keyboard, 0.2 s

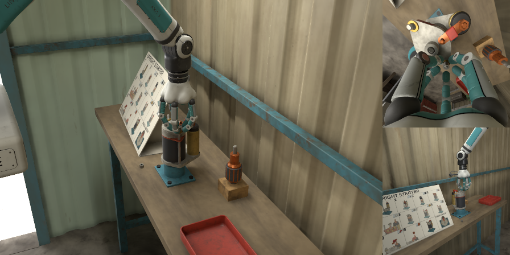R -38 552 1095, 0 100 0, 40 0 -92, 27, tips 0 -22 147, 20 -6 146, 12 17 146, -13 18 147, -21 -7 147. Camera 757, 0 45 89, 100 0 0

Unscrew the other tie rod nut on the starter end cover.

> e23 x1
